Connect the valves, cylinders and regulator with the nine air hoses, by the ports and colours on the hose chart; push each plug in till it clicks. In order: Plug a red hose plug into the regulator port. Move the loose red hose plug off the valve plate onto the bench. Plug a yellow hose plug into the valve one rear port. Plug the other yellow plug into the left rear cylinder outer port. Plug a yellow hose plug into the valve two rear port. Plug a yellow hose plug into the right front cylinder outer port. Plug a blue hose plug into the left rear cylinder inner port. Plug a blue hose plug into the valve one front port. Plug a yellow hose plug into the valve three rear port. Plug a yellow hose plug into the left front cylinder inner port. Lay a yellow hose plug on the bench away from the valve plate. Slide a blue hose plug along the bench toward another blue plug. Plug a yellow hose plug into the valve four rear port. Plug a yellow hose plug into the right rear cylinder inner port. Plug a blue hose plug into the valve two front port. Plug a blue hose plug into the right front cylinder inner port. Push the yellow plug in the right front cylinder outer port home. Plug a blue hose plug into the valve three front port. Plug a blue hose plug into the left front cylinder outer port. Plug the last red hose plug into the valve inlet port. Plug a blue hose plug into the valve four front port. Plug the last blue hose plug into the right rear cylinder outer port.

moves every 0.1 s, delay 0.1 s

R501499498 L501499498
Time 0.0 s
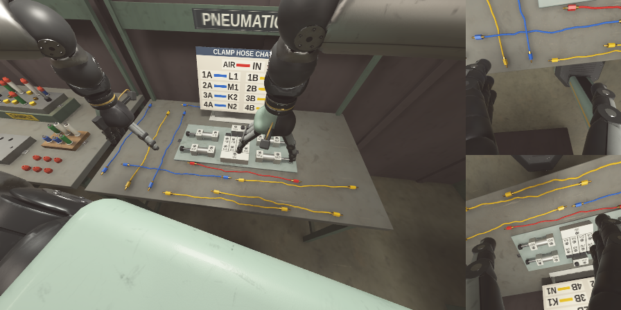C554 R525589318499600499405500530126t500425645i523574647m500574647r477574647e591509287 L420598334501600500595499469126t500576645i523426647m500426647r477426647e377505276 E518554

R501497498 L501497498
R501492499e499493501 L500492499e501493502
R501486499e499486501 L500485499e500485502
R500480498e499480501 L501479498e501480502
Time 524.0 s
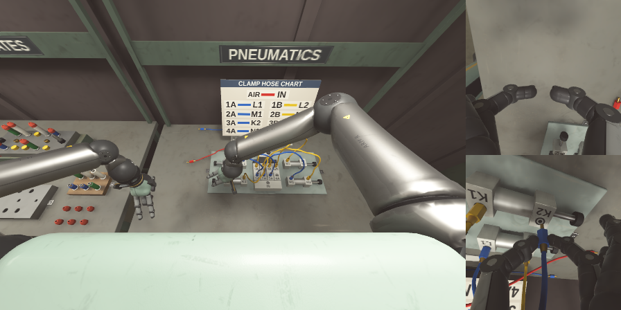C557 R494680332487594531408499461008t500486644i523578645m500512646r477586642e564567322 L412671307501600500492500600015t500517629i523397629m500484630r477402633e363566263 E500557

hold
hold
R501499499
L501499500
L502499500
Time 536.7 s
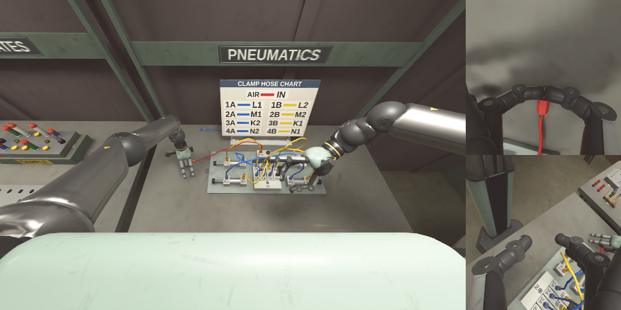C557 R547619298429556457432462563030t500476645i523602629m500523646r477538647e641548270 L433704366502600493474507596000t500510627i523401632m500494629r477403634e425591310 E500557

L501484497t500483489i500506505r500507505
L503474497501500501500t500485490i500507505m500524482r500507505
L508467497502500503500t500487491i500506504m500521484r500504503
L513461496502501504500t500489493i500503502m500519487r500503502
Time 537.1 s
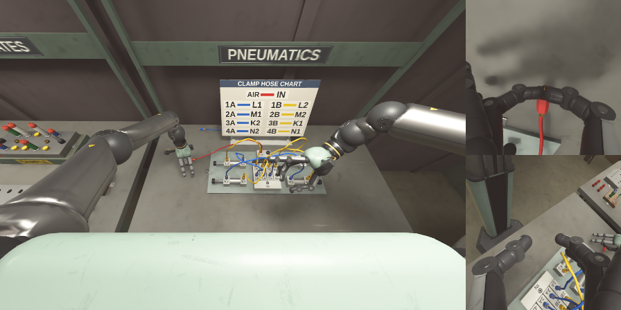C557 R547619298429556457432462563030t500476645i523602629m500523646r477538647e641548270 L435696365500600494474506596000t500509628i523409638m500494630r477410639e417587309 E500557

L518455495502501505500t500491495i500502501m500515490r500500499
L522451496502501505500r500497498e496473510
L523450496502500505500t500491494i500501500r500498499e502465514
L521451495500500505500i500501500m500516489r500501500e509462515
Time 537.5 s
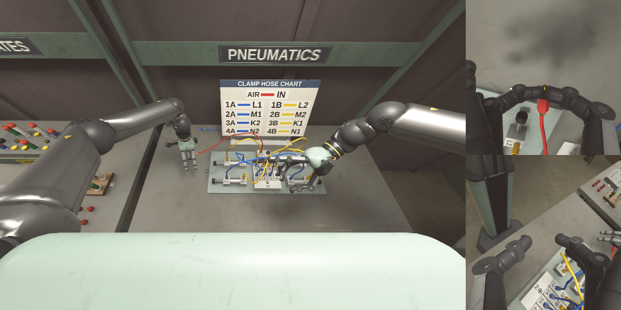C557 R547619298429556457432462563030t500476645i523602629m500523646r477538647e641548270 L443677364493600498475501597000t500509628i523412640m500494630r477409639e410578310 E500557

L521451495499500503500t500490493i500502501r500499499e512456515
Re499497503 L521451495499500502500m500517488e514454513
L521452494500499502500t500489492m500518487r500502501e516454511
L523452493e516454508
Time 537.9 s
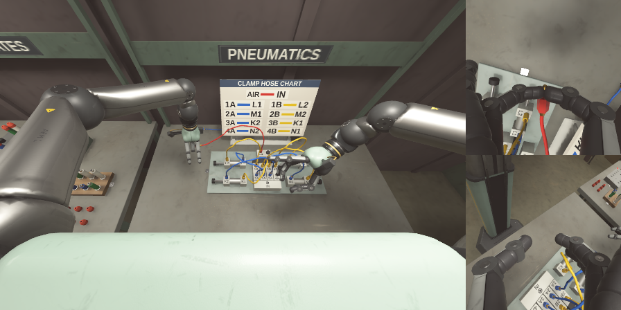C557 R547619298429556457432462563030t500476645i523602629m500523646r477538647e641547270 L453656362489599498475500597000t500509628i523413641m500494630r477409638e412559316 E500557

L524454490500498499500t500488492i500501501m500519486e514454504
L527456486500497497500i500502501r500503502e511454500
L528459483501496496500t500487491m500520485r500503502e510455497
L529461480502495494500e509456494
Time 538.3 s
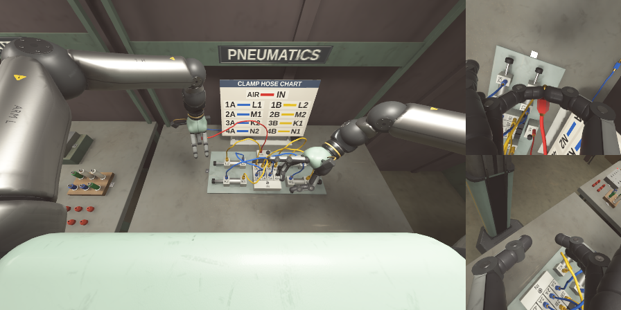C557 R547619298429556457432462563030t500476645i523602629m500523646r477538647e641547270 L465637357491600498472499596000t500509628i523415642m500494630r477413641e417539318 E500557

L530463478502495493500i500501501m500521483r500502501e504463492
L532469474502494493500e501478494
L535477470502493493500t500486489i500502501m500522482r500501500
L536486467503493492500m500523481r500502501
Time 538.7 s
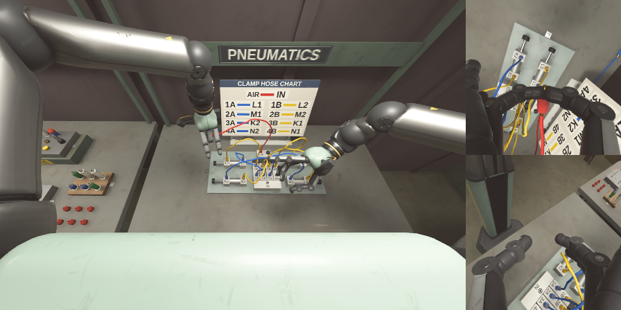C557 R547619298429556457432462563030t500476645i523602629m500523646r477538647e641547271 L479622348500600501463499593000t500509628i523416642m500494630r477416642e418523315 E500557

L536493465503493492500
L536500463503492492500t500485489i500502501m500524481r500503501
L535504462503492492500t500484488i500502501m500525479r500503501
L533509463504492492500e514509506
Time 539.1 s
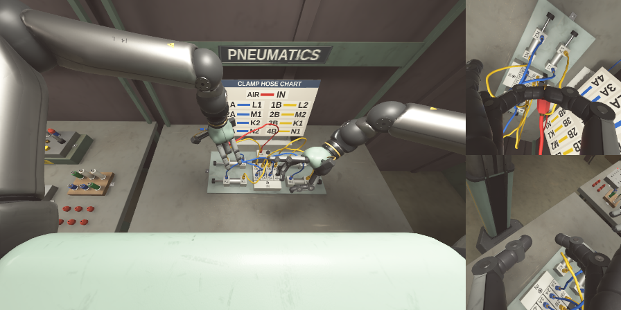C557 R547619298429556457432462563030t500476645i523602629m500523646r477538647e641547271 L496620333511599507453499588000t500509628i523418643m500494630r477419643e419524315 E500557

L529513466503492493500
L524517468503493495500t500483487i500502501m500526478r500502501
L522521470503493496500
R492500504 L521523470503493496500
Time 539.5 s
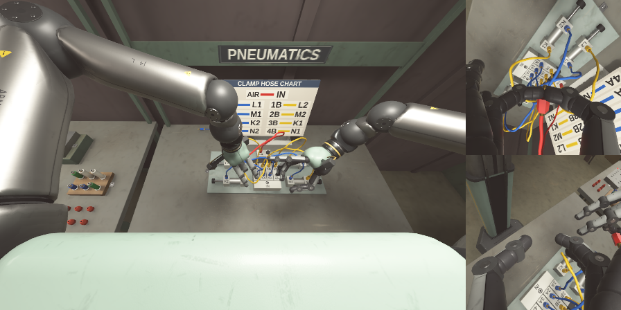C557 R547619298429556457432462563030t500476645i523602629m500523646r477538647e641547271 L508626319517598513443499582000t500509628i523420644m500494630r477421644e427528318 E500557

R480500512 L521522471503493495500
R471500518 L516517477502495496500
R468500519 L506508489
R467499520 L499501497500499499500
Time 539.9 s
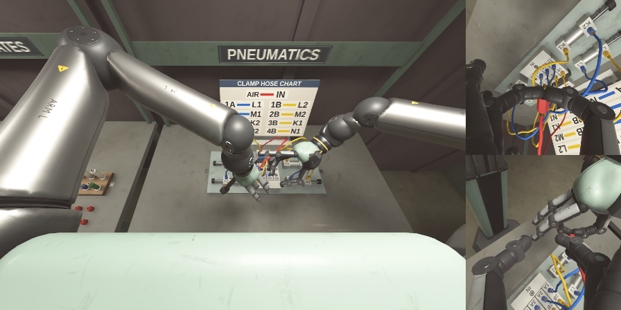C557 R538620304429556457432462563030t500476645i523602629m500523646r477538647e637547278 L516635308521596518435500576000t500509628i523421645m500494630r477421645e439536321 E500557

R468499519 Li500502501
R475499515
R488500506 L500499498
hold
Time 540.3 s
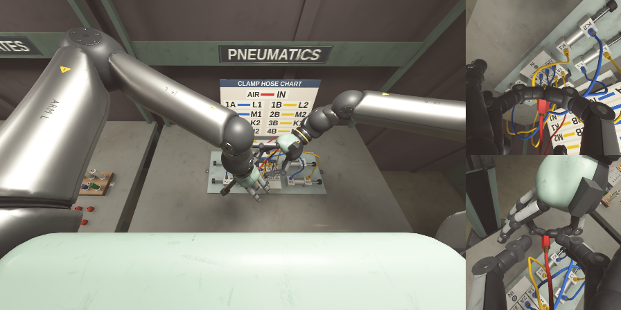C557 R527620312429556457432463563030t500476645i523602629m500523646r477538647e630548289 L517635308521596518435500576000t500509628i523422645m500494630r477421645e440537321 E500557

hold
hold
R498499499
hold
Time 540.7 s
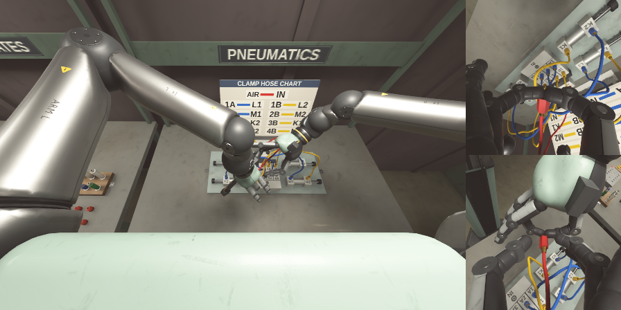C557 R527620312429556457432462563030t500476645i523602629m500523646r477538647e629548290 L517635308521596518435500576000t500509628i523422645m500494630r477421645e440537321 E500557

R497499500 L497500501
L497500501
hold
hold
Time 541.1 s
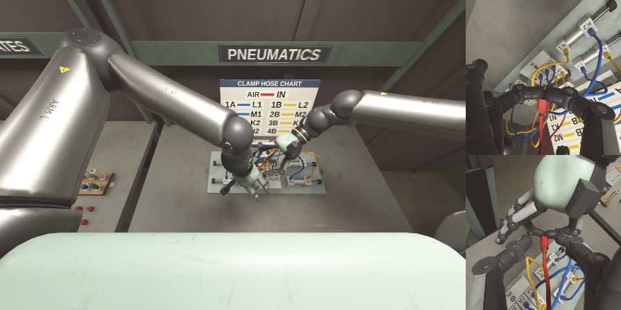C557 R526620312429556457432462563030t500476645i523602629m500523646r477538647e629548290 L516635309521596518435500576000t500509628i523422645m500494630r477421645e439537321 E500557

R496508499504498504500e498501504
R492516501509497508500
R491519502510497509500
R492519501510497509500
